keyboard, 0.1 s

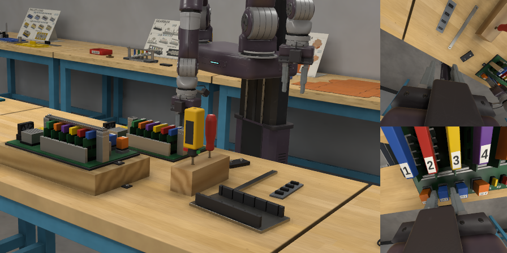R 2 502 1917, 0 100 -1, -80 0 60, 34. L 309 286 1647, 0 100 0, -96 0 27, 40. Base. Camera 1415, 1 24 97, 100 -4 0

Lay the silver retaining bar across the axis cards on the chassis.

R> a4 r19 w3 L> a5 f16 s2 e2 z5
